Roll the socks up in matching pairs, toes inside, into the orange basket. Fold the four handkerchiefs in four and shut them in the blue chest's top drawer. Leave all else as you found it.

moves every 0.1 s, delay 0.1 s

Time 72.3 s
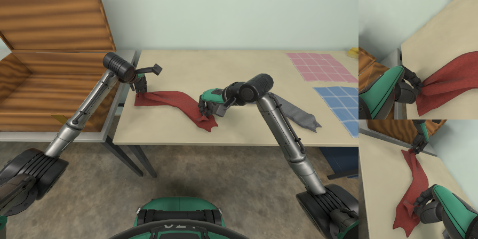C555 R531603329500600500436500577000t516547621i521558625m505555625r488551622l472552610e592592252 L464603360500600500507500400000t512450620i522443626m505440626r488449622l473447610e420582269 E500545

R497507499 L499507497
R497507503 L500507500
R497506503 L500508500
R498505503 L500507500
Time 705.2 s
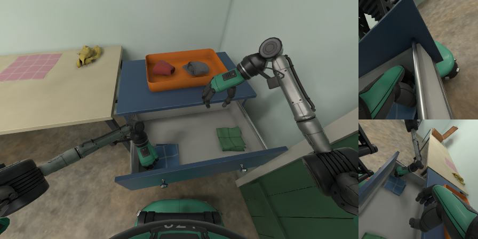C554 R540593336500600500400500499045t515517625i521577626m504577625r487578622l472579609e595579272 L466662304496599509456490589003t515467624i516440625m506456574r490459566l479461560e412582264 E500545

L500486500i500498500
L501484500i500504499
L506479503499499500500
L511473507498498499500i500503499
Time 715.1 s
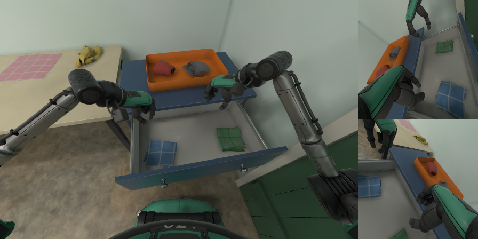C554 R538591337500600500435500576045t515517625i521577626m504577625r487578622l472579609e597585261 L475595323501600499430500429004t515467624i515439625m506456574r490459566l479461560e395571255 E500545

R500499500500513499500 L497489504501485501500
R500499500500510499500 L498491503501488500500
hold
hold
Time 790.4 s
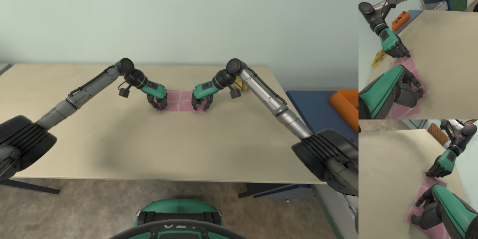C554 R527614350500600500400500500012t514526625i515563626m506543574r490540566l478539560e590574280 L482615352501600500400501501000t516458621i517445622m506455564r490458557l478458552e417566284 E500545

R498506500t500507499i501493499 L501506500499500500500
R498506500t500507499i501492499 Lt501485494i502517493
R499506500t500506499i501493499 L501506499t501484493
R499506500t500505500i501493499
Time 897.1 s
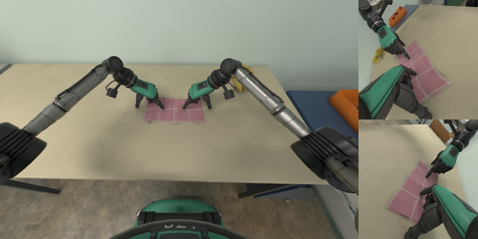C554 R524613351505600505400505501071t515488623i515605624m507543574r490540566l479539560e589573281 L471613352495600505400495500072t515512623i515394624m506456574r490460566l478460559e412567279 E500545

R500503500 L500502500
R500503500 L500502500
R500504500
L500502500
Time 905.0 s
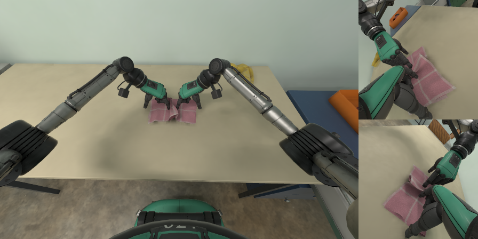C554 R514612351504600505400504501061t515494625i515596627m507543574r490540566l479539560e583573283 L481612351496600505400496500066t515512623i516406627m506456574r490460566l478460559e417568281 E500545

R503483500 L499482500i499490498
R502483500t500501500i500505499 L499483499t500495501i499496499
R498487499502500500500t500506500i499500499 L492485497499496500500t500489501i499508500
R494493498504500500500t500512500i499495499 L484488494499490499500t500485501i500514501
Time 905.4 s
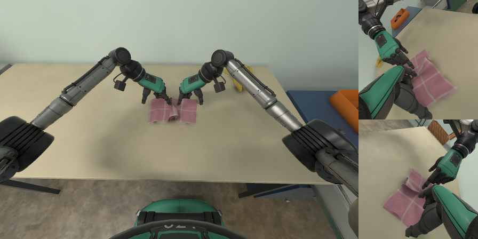C554 R515605351505600505400505501059t515495624i516596627m507543574r490540566l479539560e584571285 L480605352495600505400495500069t515511623i515397625m506456574r490460566l478460559e416566283 E500545

R491497496506500500500t500512500i500494499 L478489491499486499500t500487500i500511500
R490497496507500500500t500504500 L477489490499485499500t500495500i500501500
R490497496507499501500t500504500i500494499 L477489491498485498500t500491500i500508500m500500499r500500499l501500499
R491497497507499501500t500505500i500498500r500500499 L477489491498485498500t500496500i500503500m501500500r499500500l501501500
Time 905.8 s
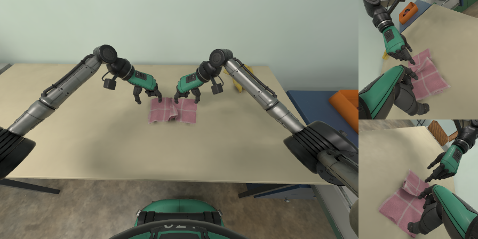C554 R512603350504599513400504501045t515507624i515590626m507543574r490540566l479539560e585572284 L472600349496600503402496483046t515495624i515411626m506456574r490460566l478460559e407565276 E500545

R491498497507500500500t500499500i500501500 L477490491498485499500i500503500m500501500r500500501
R491497496507500500500t500501500i500497500 L478489491499485499500t500495500i500504500m500501500r500500501
R490499497506500500500t500503500i500492500 L483492491499487499500t500501500i500499500m499500500
R490501499505499501500t500503500i500491500 L491495492499490499500t500496500i500503500m500499500
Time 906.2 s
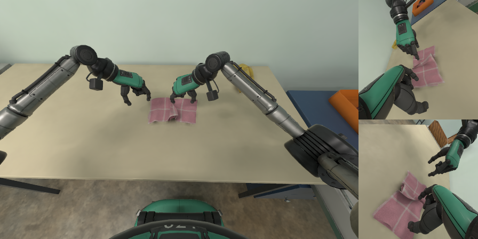C554 R508601349504597523400503501042t515508625i515587626m507543574r490540566l479539560e586573282 L463595345498600500408498462038t515490624i515416626m506457574r490460566l479461559e398563268 E500545

R489504500504499501500t500504500i500496500 L496497493500491500500t500497500i500503500
R490505501504500501500t500503500i500498500 L497497493500491500500
R490504500504500500500t500503500 L497497492500491500500t500496500i500504500
R490503500505500500500t500503500i500495500 L497497492500492500500t500495499i500506499
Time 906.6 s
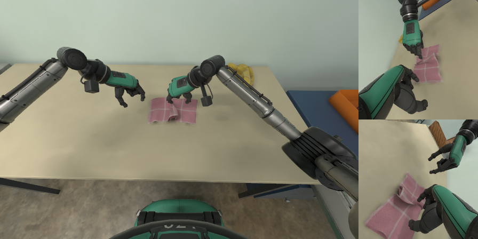C554 R503603349502595530400502501033t515513625i515579626m507543574r490540566l479539560e585575281 L460594341498600500414498448033t515486624i515419626m506456574r490460566l479461559e393562263 E500545

R489503500505499501500t500499500i500499500 L497497492500491500500t500501500i500501500
R489504501504499501500t500501500 L497497493500491500500t500498500i500504500
R493503500503500500500 L498498495500494500500t500500501i501500500
R497501500 Lt500499500i500501500
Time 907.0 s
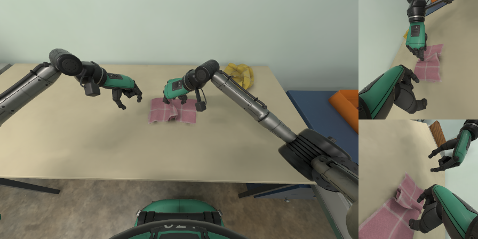C554 R499604350501593536400501500031t515514625i515577626m507543574r490540566l479539560e583576281 L458592338499600500422499438029t515484624i515423626m506456574r490460566l479461559e390560259 E500545

Li500499500
hold
Rt500501500i500498500
R499503500500500501500t500502500i500497500
R497506501t501509499i501491499m500500499r500500499l500500499
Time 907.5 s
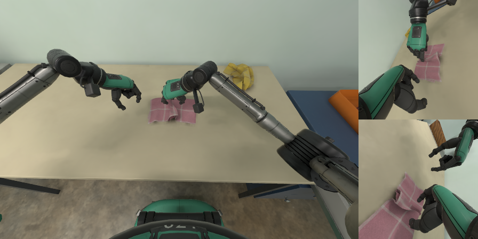C554 R498604350502593537400502501030t515515625i515578626m507543574r490540566l479539560e583577281 L458592338499600500423499436028t515483624i515423626m506456574r490460566l479461559e390559258 E500545

R495509501500500501500t500502500i500499500m499500500r500500501l501500500
R494509502r500500501
R496509501500500501500m500500501
R499507500
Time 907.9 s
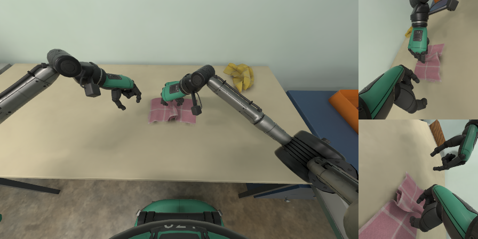C554 R496608350501593537400500501024t515519624i515574626m506543574r490540566l479539559e581578281 L458592338499600500423499436028t515483624i515423626m506456574r490460566l479461559e390560258 E500545

R500507500
R500507500
R500508500
R500508500
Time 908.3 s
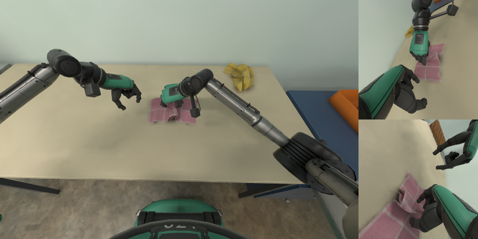C554 R495610351500593537400500501026t515518625i515575626m506543574r490540566l479539560e581579280 L458592338499600500423499436028t515483624i515423626m506456574r490460566l479461559e390560258 E500545

R500505499
hold
hold
hold
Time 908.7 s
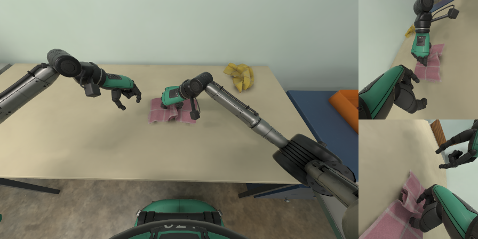C554 R495613350500593537400500501026t515518625i515575626m506543574r490540566l479539560e581579279 L458592338499600500423499436028t515483624i515423626m506456574r490460566l479461559e390560258 E500545

R500501500
R500504500
R500506500
R501508500
hold
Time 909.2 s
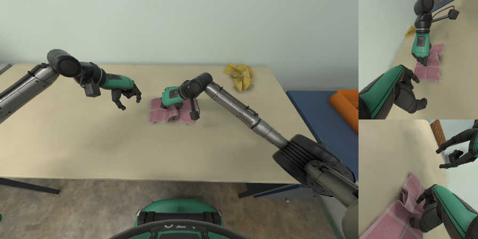C554 R495613351500593537400499501026t515518624i515575626m506543574r490540566l479539560e581580280 L458592338499600500423499436028t515483624i515423626m506456574r490460566l479461559e390560259 E500545

Rt501501500 L500500501
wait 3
R501508501i501501499
Rt502502500
Ri501501500
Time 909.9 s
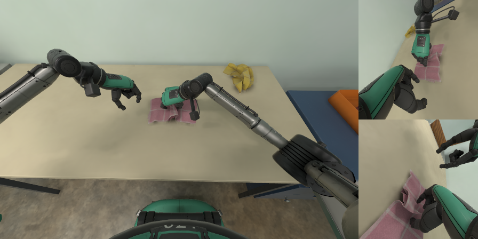C554 R495613351500593538400500501027t514518624i515575625m506543574r490540566l479539560e581580280 L458592338499600500423499436028t515483624i515423626m506456574r490460566l479461559e390560259 E500545

hold
Rt501506500i500496500m500500499r500500499l500500499
Rt502511499i501491499m500500497r500500497l500500497
Rt502513498i501489498
Rt502510499i501492499m500500497r500500497l500500497
Rt502505500i500496500m500500497r500500497
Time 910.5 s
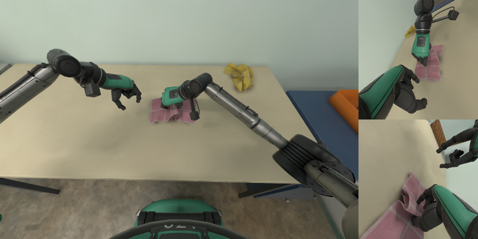C554 R495614351500593538400499501019t513523624i515571624m506543572r490540564l479539557e580580279 L458592338499600500423499436028t515483624i515423626m506456574r490460566l479461559e390560259 E500545

Rt502501501i500499501m500500497r500500497l500500498
Rt502501500m500500497l500501498
Rm500501498r500501499
Rm500501500r500501500l500500501
Rt503506499i501495499m500500502r500501501
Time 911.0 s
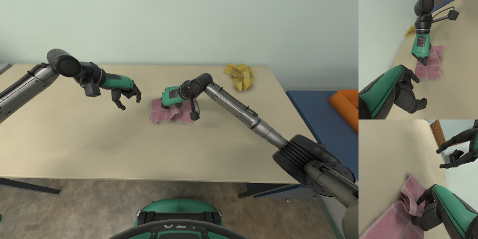C554 R495614351499593538400499500015t513525624i515568625m506544567r490541560l479540554e581580279 L458592338499600500423499436028t515483624i515423626m506456574r490460566l479461559e390560259 E500545

Rt503515497i502486497m500500501
R502508500t504525492i504476492m500500499r500501499l500501499
Rt504523492i504476491m500500497r500500497l501501498
Rt503516494i503482493m500500497r500500497l501501498
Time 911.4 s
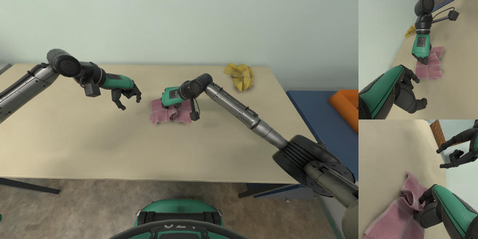C554 R495614351499593538400499500000t515538621i516558622m507544568r490541561l478540555e581580279 L458592338499600500423499436028t515483624i515423626m506456574r490460566l479461559e390560259 E500545

R502508499i503484494m500500497r500501497l500501498
R502508500t503516494i503483493m500501498l500501498
Rt503517494i503482493m500501498r499501498
R502509500499500498500t503517493i503481492l500500499
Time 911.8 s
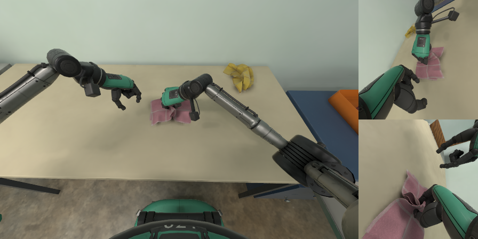C554 R495614351499593538400498500000t515540621i516557622m507544564r490542557l478542552e581580279 L458592338499600500423499436028t515483624i515423626m506456574r490460566l479461559e390560259 E500545

Rt503518493
Ri503480491r500501499
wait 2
R502504499t503519492i503480491
R502498500
R502492501i504479491
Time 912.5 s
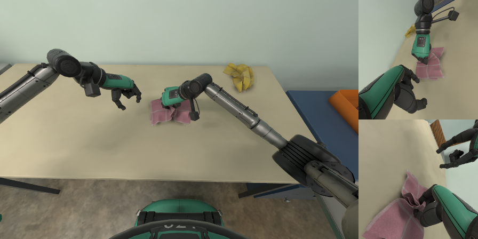C554 R495614351499593538400499500000t514540622i517556623m507545563r490543556l478542551e580580279 L458592338499600500423499436028t515483624i515423626m506456574r490460566l479461559e390560259 E500545

R501487500t504519492
R500486499t503513495i503486495
R499486500t501506498i501493498m500501499
R499486501
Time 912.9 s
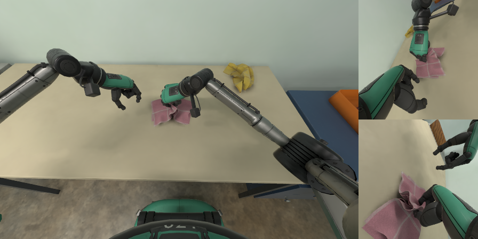C554 R496610350500593537400500500000t515540622i516555623m507545563r490543556l478542551e581578280 L458592338499600500423499436028t515483624i515423626m506456574r490460566l479461559e390559258 E500545

R499485501t501507498
R500486500499500499500
R500486500
R500486500
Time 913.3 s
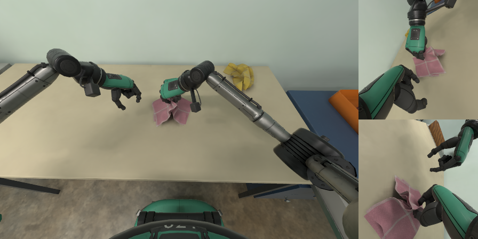C554 R495604351501593537400501501000t515539623i516555624m507546562r490543556l478542551e581576282 L458592338499600500423499436028t515483624i515423626m506456574r490460566l479461559e390559258 E500545

R500487500m500499501
R500492499
hold
hold
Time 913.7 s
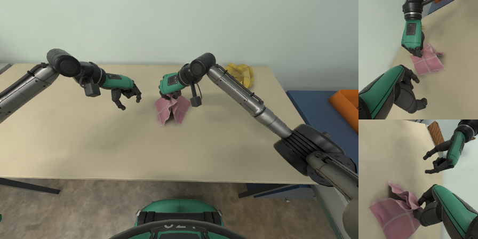C554 R495599351501593536400501501000t515539623i516555624m507545563r490543556l478542551e580575283 L458592338499600500423499436028t515483624i515423626m506456574r490460566l479461559e390559258 E500545

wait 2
R501494499
R501488498
R502484498
R502485498501500500500
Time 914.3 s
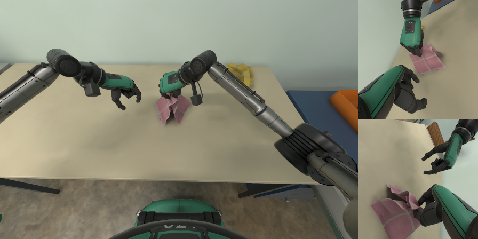C554 R496596350501593536400501501000t515539623i516555624m507545563r490543556l478542551e581574284 L458592338499600500423499436028t515483624i515423626m506456574r490460566l479461559e390559258 E500545

R502486498
R502486498
R502485498500500501500
R502485497
